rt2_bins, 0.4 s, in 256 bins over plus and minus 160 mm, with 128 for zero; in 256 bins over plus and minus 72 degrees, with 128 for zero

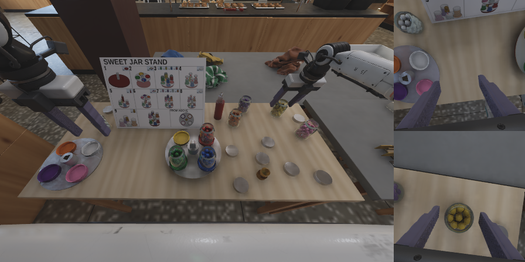R 639 -413 70, 23 0 -97, 1 -100 0, 79. L 380 315 189, 0 0 -100, 1 -100 0, 76. Base. Head 0 53. Camera 144 0 500, 60 0 -80, 0 -100 0

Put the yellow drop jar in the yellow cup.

0 128 128 108 128 128 128 97 128 128 128 128 128 128 104 128 128 128 128 128
